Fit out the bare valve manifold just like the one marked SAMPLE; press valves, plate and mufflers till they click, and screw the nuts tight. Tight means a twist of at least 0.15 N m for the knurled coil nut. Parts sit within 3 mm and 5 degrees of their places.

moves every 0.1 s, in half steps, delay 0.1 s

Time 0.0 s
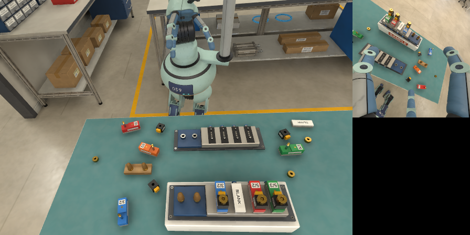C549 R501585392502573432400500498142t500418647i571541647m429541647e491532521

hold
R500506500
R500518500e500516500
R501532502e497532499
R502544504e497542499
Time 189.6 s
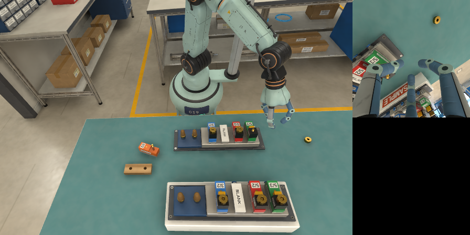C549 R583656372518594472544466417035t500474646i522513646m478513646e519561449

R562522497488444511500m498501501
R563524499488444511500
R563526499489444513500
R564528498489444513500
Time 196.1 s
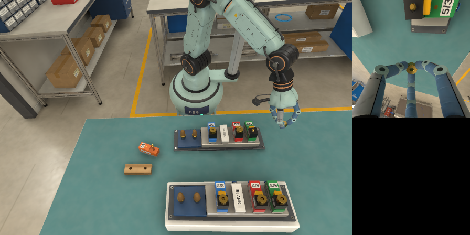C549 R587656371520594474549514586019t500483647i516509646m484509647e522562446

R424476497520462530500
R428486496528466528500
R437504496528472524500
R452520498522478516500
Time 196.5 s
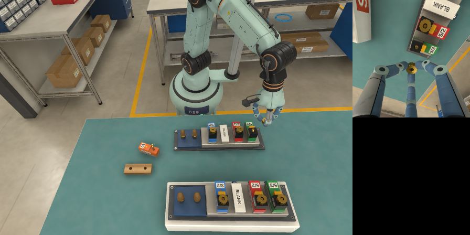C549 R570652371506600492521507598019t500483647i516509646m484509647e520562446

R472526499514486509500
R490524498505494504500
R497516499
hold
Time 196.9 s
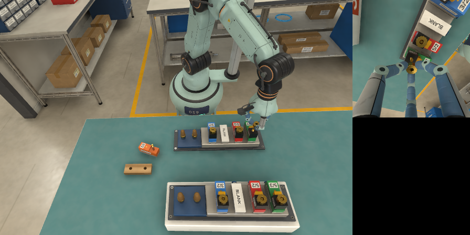C549 R565657371500600500512500599019t500483647i516509646m484509647e522564441

hold
hold
R498502501
R495504498
R494506497
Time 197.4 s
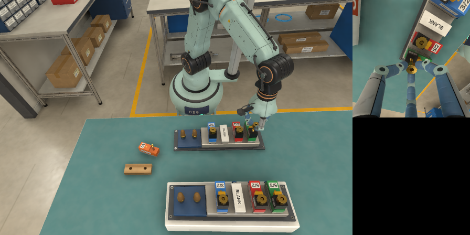C549 R564658371500600500512500599019t500483647i516509646m484509647e522564441

R494508497
R492508497
R495508498
R499510498
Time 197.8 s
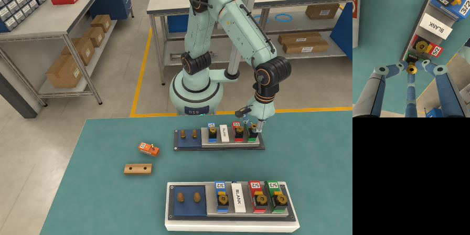C549 R563660371500600500512500599019t500483647i516509646m484509647e522564440

R500512500
R500512500
R500508500
hold
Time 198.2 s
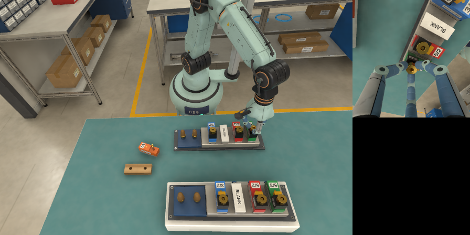C549 R563662371500600500512500599019t500483647i516509646m484509647e523564439

hold
R500500500500516500500i489493494m513494493
R500500500500536500500t500510495i488493494m514493493
R497500499500570500500
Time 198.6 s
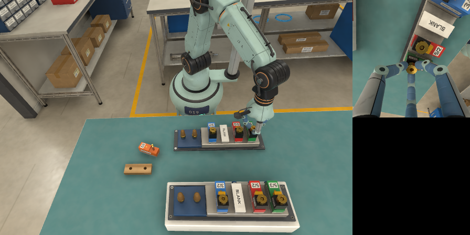C549 R563662371500600500521500598019t500483647i516509646m485509646e523564439

R497500499500602500500
R498500501500614500500
R498500501500618500500
R498500501502620499500
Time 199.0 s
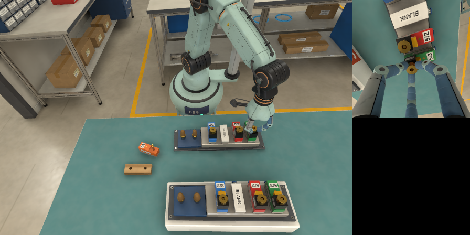C549 R563662371500600500582500558019t500484646i516509647m485510647e523564439

R498500501502618499500
R500500500500618500500
R500500500500622500500
R500500500500620500500t500509496i486494493m512491493
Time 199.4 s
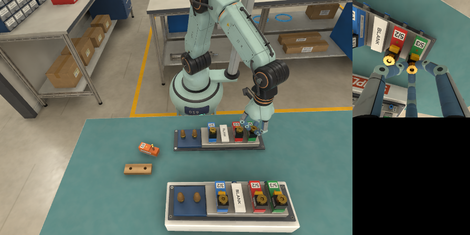C549 R563662371500600500596500472019t500484646i516509647m485510646e522564440

R500500500502618499500
R500500500502620499500
R500500500500620500500
R500500500500620500500
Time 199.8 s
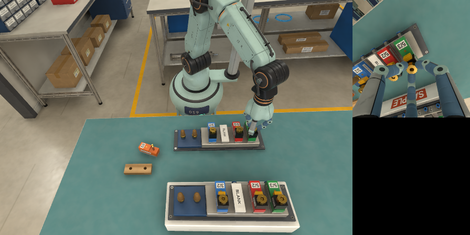C549 R563662371500600500528500404019t500484646i516509647m485509646e522564440

R500500500500620500500
R502500499500618500500
R501500497500620500500
R499498498500620500500
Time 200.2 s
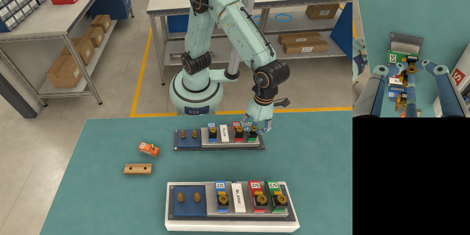C549 R563662371500600500442500419019t500483647i516508646m485509646e523564439

R499498498500618500500
R499500498500620500500
R499500498499618498500
R499498498500620500500
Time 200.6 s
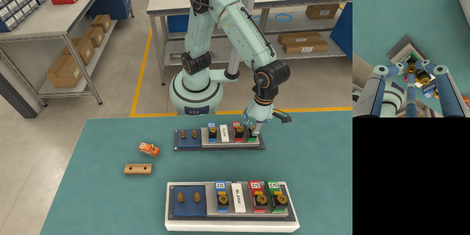C549 R563662371500600500402500483019t500483647i516508646m485509646e523564439

R499498498500614500500t500508497i490496496m509494496
R499500498500584500500t500503499i497499499m503498499
R499498498500548500500t500499500i501500500m499500500
R499500498500508500500t500497500i503501500m498502500
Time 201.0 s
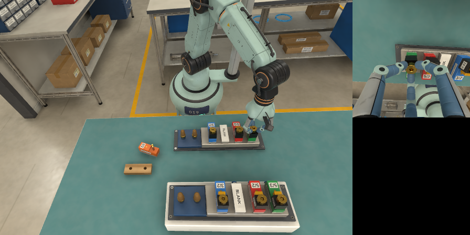C549 R563662371500600500414500551020t500482647i516509647m483509647e523564439

R500500500500474500500t500496499i504502499m497502499
R498500501498432501500i503502500
R498500501498398501500i501501500m499501500
R500500500500384500500t500499500
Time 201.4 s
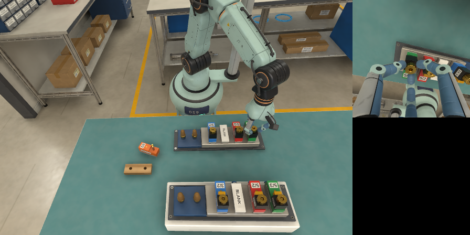C549 R563662370500600499402500521028t500478646i519511646m481511646e523564439

R500500500500382500500
R500500500500380500500
R500500500500380500500
R500500500500382500500
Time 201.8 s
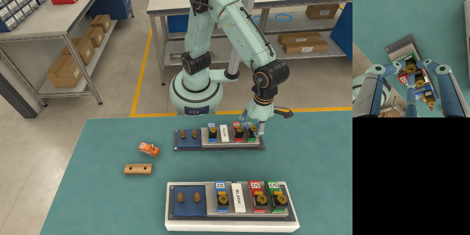C549 R563662371500600500422500438028t500478646i519511646m480511647e522564440

R500500500500382500500
R500500500500380500500
R500500500500380500500
R500500500498380501500
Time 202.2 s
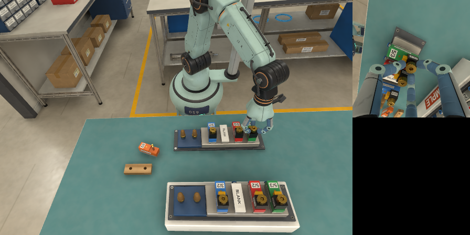C549 R563662371501600500512500401028t500478646i519511646m480511647e523564439

R500500500498382501500
R500500500500382500500
R500500500500380500500
R500500500500382500500
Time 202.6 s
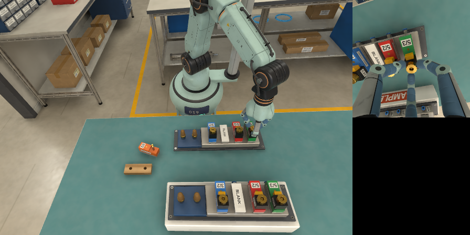C549 R563662371501600500578500438028t500478646i519511646m480511647e522564439

R500500500500384500500
R500500500498382501500
R500500500498382501500
R500500500500380500500
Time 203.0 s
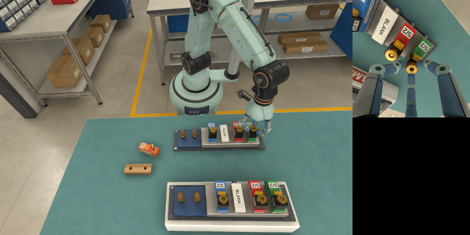C549 R563662371500600500598500521028t500478646i519511646m480511647e523564439

R500500500500380500500
R500500500498382501500
R500500500498386501500t500504501i496498501m505497500
R500500500500418500500
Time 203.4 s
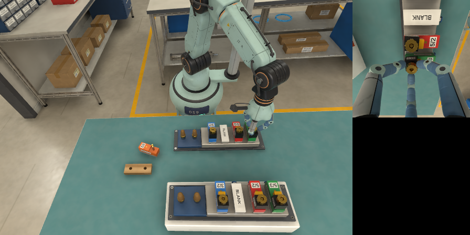C549 R563662371500600500545500589028t500478646i519511646m480511647e523564439

R500500500500450500500t500505500i496498500m505497500
R500500500500492500500t500506499i499499499m501500499
R500500500500528500500t500503499i496497498m505498498
R500500500500570500500t500506497i491495496m510496495
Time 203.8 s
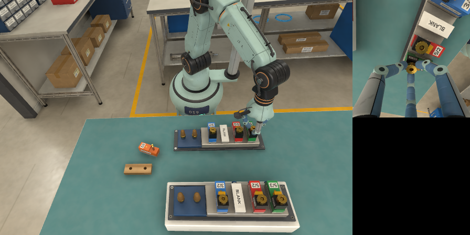C549 R563662371500600500520500598022t500482647i517510647m482509647e523564439

R498500501500602500500t500509496i486493494m514492494
R498500501500616500500t500508497i488495495m511493495
R500500500500618500500t500508496i487495494m512492494
R500500500500616500500t500509496i485495493m513491493
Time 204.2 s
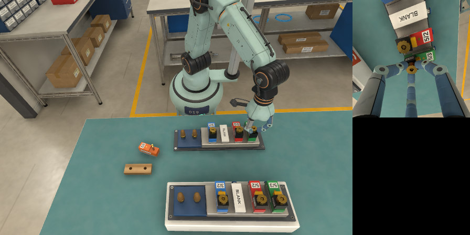C549 R563662371500600500588500547020t500483647i516508647m484509647e523564439

R500500500502616499500m514491493
R502500499502620499500
R502500499500622500500
R500500500500618500500m513492493
